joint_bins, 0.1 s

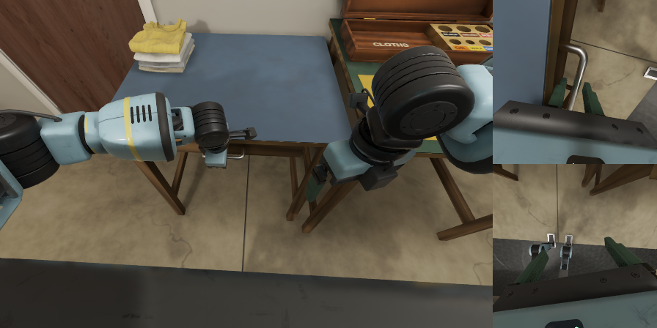R joints 115 44 -80 130 90 -97 68, 388 -161 879, -1 0 -100, 30 -95 0, 108. L joints 104 26 -94 95 57 -75 -15, 555 93 716, 28 0 -96, -96 -1 -28, 31. Torso joints 343. Base. Head 3 57. Camera 205 4 1230, 54 3 -84, 5 -100 0

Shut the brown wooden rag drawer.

128 128 128 128 128 128 128 249 130 129 129 132 129 125 129 71 128 128 128 128 128 128
